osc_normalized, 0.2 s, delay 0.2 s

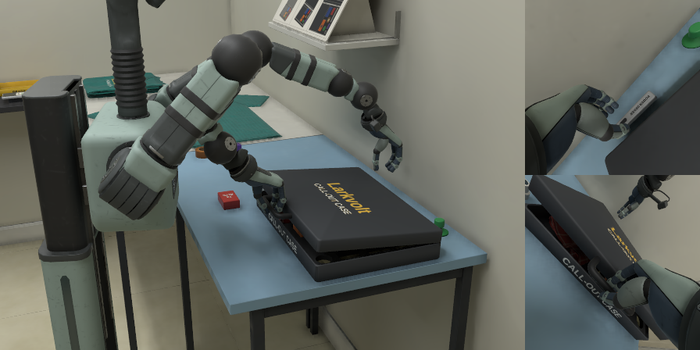R 340 11 882, 9 2 -100, 96 26 9, 1, tips 13 30 105, 18 44 105, 3 43 105, -11 42 103. L 648 207 895, -19 -5 -98, -95 -25 20, 31, tips 13 -17 105, 17 -61 105, 3 -61 105, -11 -62 102. Base. Camera 257 -1296 1484, 5 93 -37, 100 -6 -2

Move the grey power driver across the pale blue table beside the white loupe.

[0.000, 0.000, 0.000, 0.000, 0.000, 0.000, 1.00, 0.000, 0.000, 0.000, 0.000, 0.000, 0.000, 0.000, 0.000, 0.000, 0.000, 0.000, 0.000, 0.014, 0.004, -0.017, 0.000, 0.000, 0.000, 0.21, 0.000, 0.000, 0.000, 0.000, 0.000, 0.000, 0.000, 0.000, 0.000, 0.000, 0.000, 0.000, 0.000, 0.000, 0.000]
